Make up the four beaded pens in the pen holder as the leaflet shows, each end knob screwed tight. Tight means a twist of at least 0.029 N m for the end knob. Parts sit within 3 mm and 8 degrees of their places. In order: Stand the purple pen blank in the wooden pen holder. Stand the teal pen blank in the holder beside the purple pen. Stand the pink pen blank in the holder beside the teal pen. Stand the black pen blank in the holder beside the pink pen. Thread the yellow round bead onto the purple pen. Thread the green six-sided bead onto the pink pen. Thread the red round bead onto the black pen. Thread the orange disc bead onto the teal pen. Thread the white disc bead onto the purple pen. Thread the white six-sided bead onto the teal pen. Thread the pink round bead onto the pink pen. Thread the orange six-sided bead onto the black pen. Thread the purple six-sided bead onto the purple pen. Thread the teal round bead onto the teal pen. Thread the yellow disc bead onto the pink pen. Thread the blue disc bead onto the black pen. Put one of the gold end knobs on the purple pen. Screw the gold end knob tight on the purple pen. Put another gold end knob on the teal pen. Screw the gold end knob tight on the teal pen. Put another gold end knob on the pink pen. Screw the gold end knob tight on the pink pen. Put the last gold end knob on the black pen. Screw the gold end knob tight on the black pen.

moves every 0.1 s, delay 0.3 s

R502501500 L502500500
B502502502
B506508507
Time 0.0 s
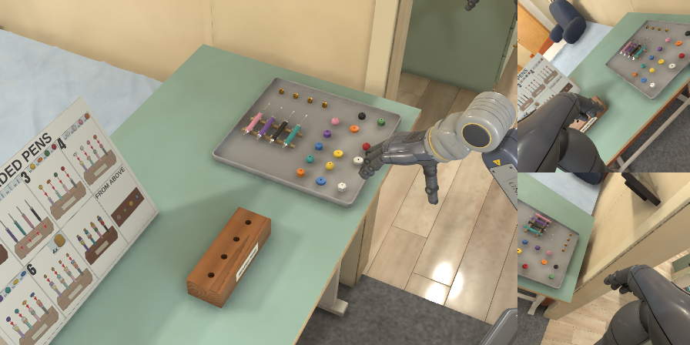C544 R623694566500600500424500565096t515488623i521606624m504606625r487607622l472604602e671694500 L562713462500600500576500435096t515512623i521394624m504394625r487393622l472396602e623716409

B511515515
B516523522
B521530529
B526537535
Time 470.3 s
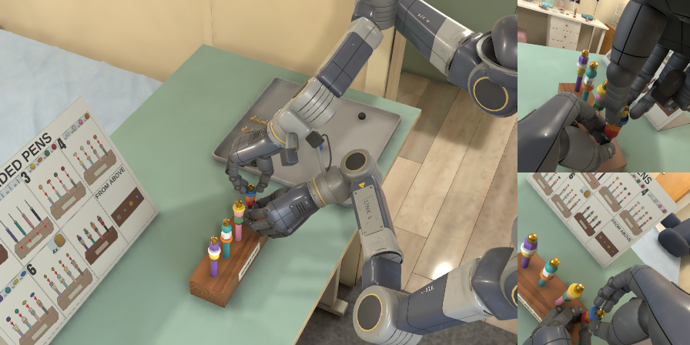C544 R496739486502600501402502519016t514531625i524562625m506562625r490541561l478540555e560677551 L495757486431557544554500584005t515463624i521445625m504442625r488448622l473448609e553742411

R499499499499463501500
R500500499499462501500l501499501
R500500499499460501500e492539493
R501500499500459500500t500503500i500498500m500499500e486544486
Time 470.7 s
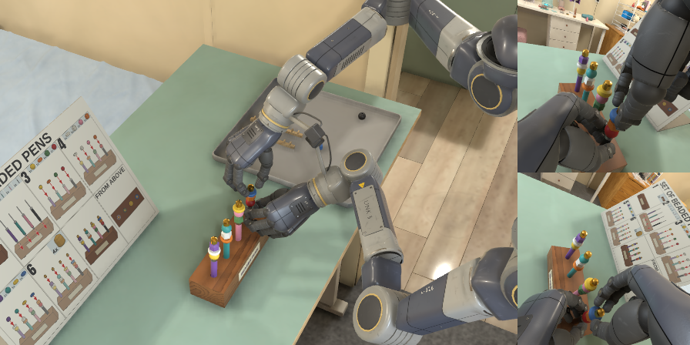C544 R496739486502600502410502457016t515531625i524562625m506562625r490540565l478540558e569680557 L495756486431557544554500584005t515463624i521445625m504442625r488448622l473448609e553742411

R501501500500454500500t500507500i500495500m500495500
R501502499500450500500i500495500
R501501498500478500500t500506500i500494500m500495500
R501500498501522500500t500502499i500499500m500499500e512496511
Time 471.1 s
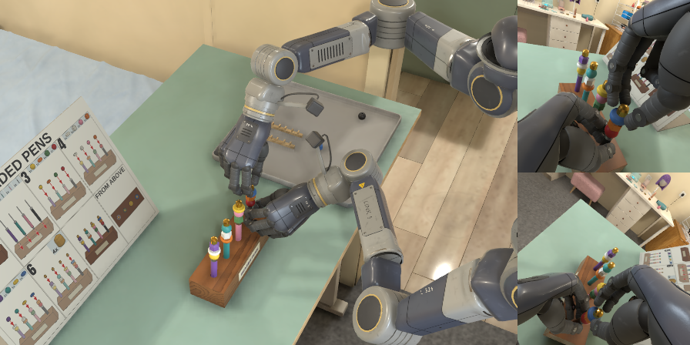C544 R495739486500600501455501411015t515532625i524562625m506562625r490540566l479539559e567695555 L495756486431558544554500584005t515463624i521445625m504442625r488448622l473448609e553742411

R502500501501545500500t501506498i500498499m500498499r500500499l500500499
R503500501500546501500r500500497l500500498e523486519
R501501499500544501500l500500497
R501501498500541500500i499498499r500500497
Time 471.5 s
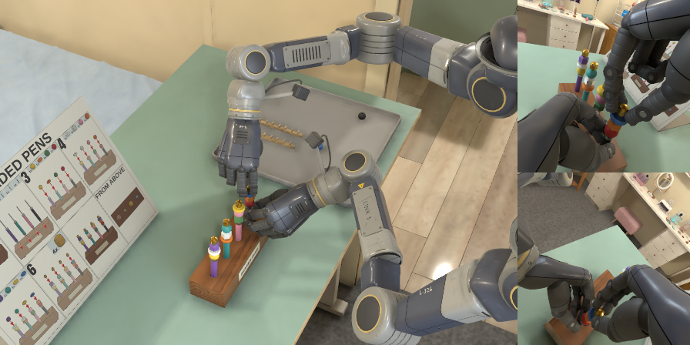C544 R495739486500600500487501401007t515536625i524558626m506558626r490540566l479539559e563698551 L495757486431558544554500584005t515463624i521445625m504443625r488448622l473448609e553742411

R501500498500540500500e500490501
R501500498500541500500r500501498l500501499
R501501498500543500500
R501501499500544500500e476489484
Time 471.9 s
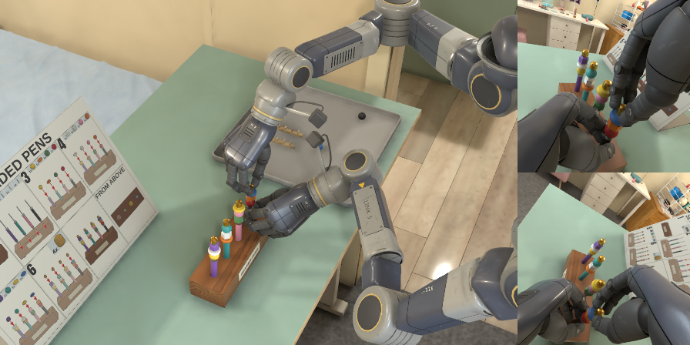C544 R496739486501600501423501436006t515537625i524557625m506558626r490540563l479539557e570692557 L495757486431557544554500584005t515463624i521445625m504442625r488448622l473448609e553742411

R500500498500548500500
R500500498501553500500
R500500498501556499500e458499459
R501501498500557499500t501505499i500499500e461496455
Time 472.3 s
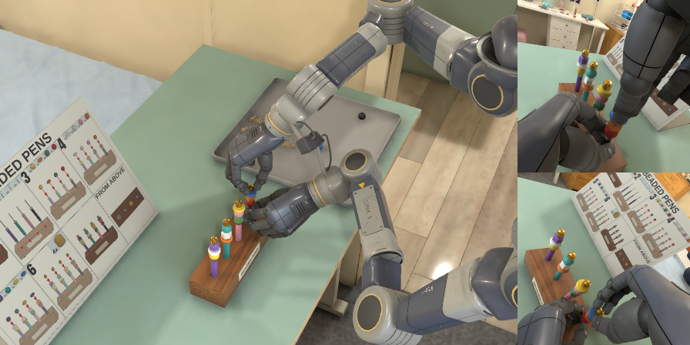C544 R496739486501600500400501494007t515536625i524558625m506559626r490541561l479540555e564689554 L495757486431557544554500584005t515463624i521445625m504442625r488448622l473448609e553742411

R502501499501556499500t500502500m500499500e466481455
R502501499501554499500t500499500i500501500m500501500e472467455 Le500498500
R501500499501538499500t500498500i500502500m500502500e483473468
Rt501497500i500504500m500503500
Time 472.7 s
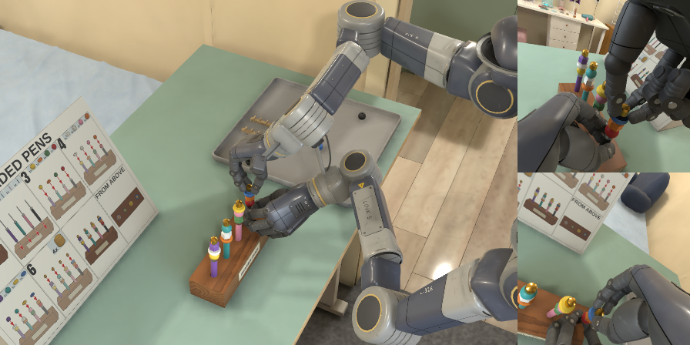C544 R495739486501600499420501560007t515536625i524557625m506559626r490541561l479540555e548688539 L495757486431557544554500584005t515463624i521445625m504442625r488448622l473448609e553742411

R501499500500503500500t501497500i500505500m500504500
R502500500i500503500m500502500
Ri500501500
Rt500499499r500500501l500500501
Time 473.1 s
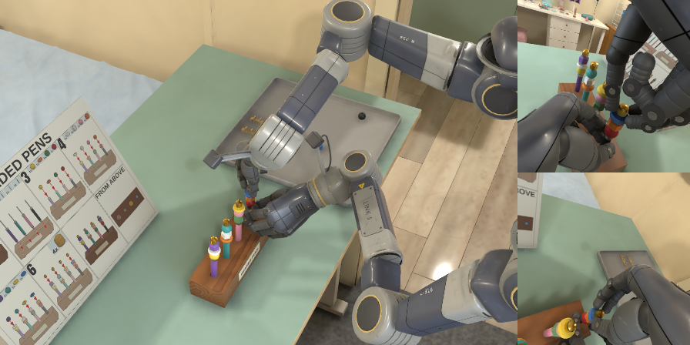C544 R495739485501600499473501596012t514533625i524559625m506561626r490541561l479540555e541679526 L495757486431557544554500584005t515463624i521445625m504442625r488448622l473448609e553742411

Rr500500502l500500502
hold
R502501499501500500500m500500499r500500502l500500502e499494497
R502501499501492500500r500500502e502485501
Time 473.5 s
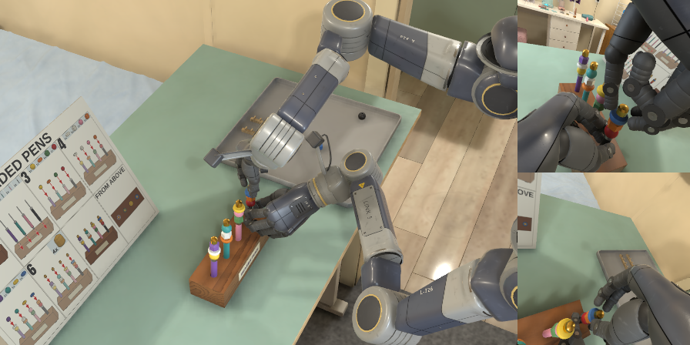C544 R495739486500600499473501596016t515531625i524562625m506563626r490541561l478540556e541679526 L495757486431557544554500584005t515463624i521445625m504442625r488448622l473448609e553742411

R501500499500470500500e511481516
R501500500500452500500r499500502l500500501
R502500500500445500500
R502500500500445500500r500499501
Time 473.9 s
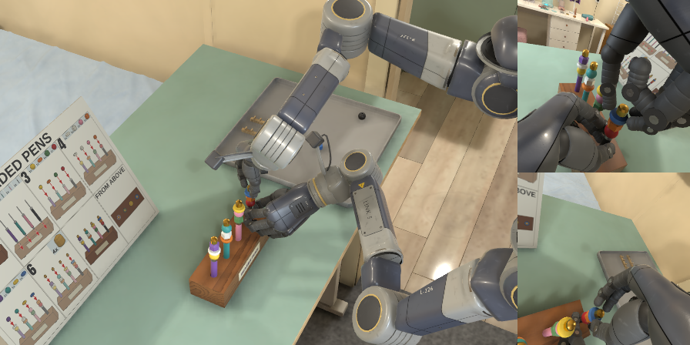C544 R496739485500600500468500595016t515531624i524562625m506563625r491541564l478540558e541676526 L495756486431557544554500584005t515463624i521445625m504442625r488448622l473448609e553742411

R502500500500445500500l501499501e538501542
R501500499499447501500e539500537
R501500499499453501500
R501500499499459500500
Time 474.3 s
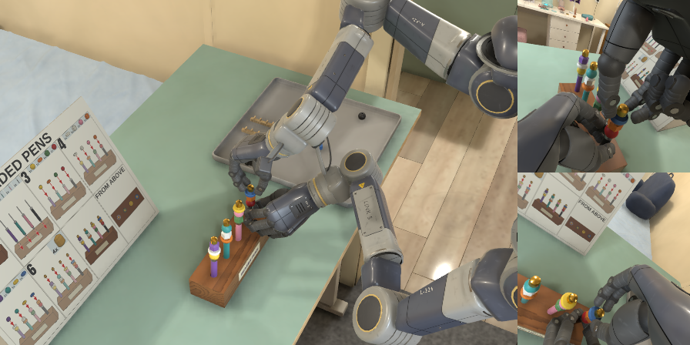C544 R496740486501600501411501546017t515531624i524562625m506563625r490541566l478540559e552672542 L495757486431557544554500584005t515463624i521445625m504442625r488448622l473448609e553742411

R500500499499462500500
R499500500499464501500
R500500500499465501500
R500499499500465501500
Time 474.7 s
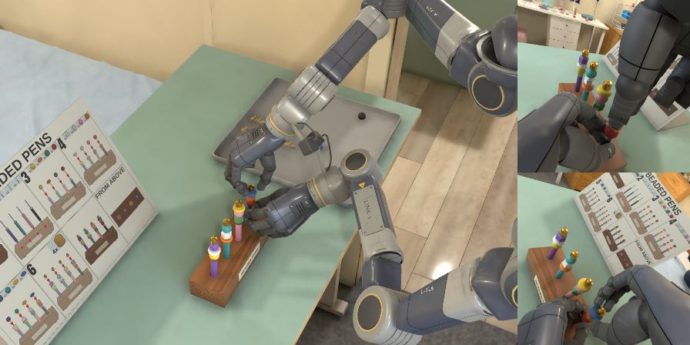C544 R496740486501600501403501477017t515531624i524562625m506563625r490540566l479539560e566673555 L495756486431557544554500584005t515463624i521445625m504442625r488448622l473448609e553742411

R500500499500462501500e494544496
R500501498500459500500e487553488
R501502499500455500500t500505500i500495500m500496500
R501501499501449500500
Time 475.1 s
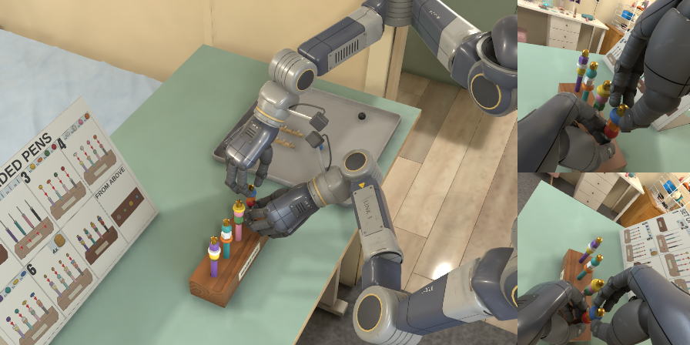C544 R496739486500600501428500430017t515531624i524562625m506563625r490540566l479539560e570682558 L495756486431557544554500584005t515463624i521445625m504442625r488448622l473448609e553742411

R501500499500470500500i500495500m500496500
R501500498500514500500t500504500i500495500m500501500
R502501500501542500500t500499500i500495500e525492521
R503500501501547501500t500499500
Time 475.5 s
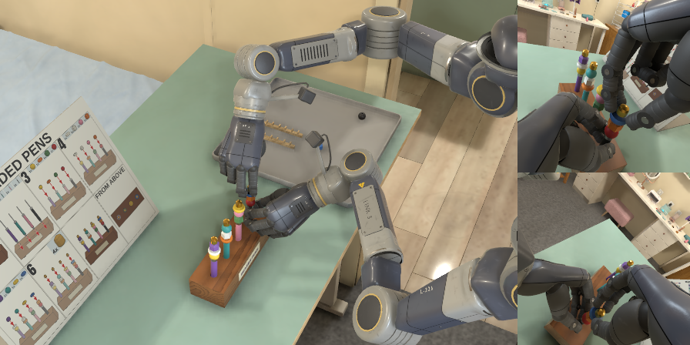C544 R496740486500600500488500401011t515534624i524558625m506560625r490540566l479539560e561697550 L495757486431558544554500584005t515463624i521445625m504442625r488448622l473448609e553742411

R502500500500545501500t501504499i499498499m500497500r500501499l500500499
R500500498500542501500r500500498l500500498
R500501497500540500500t501506499m500496499r500500497l500500497e501486502
R501501498500540500500r500500497
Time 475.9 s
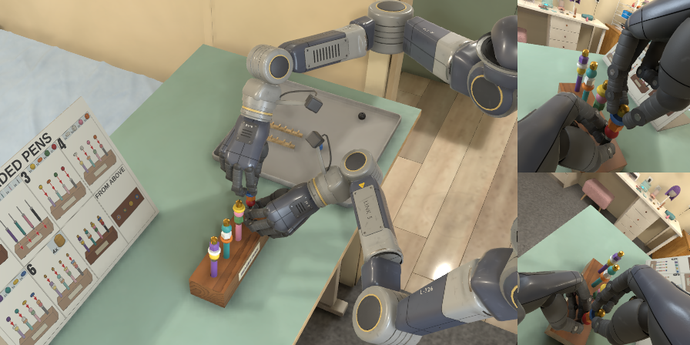C544 R496739486500600501449501414009t514534625i524554626m506561625r490540566l479539560e568695556 L495757486431557544554500584005t515463624i521445625m504442625r488448622l473448609e553742411

R502501499500541500500l500501498
R501501499500543500500r500501498l500501498e477491485
R500500499500546500500
R500500498500551500500e463496470
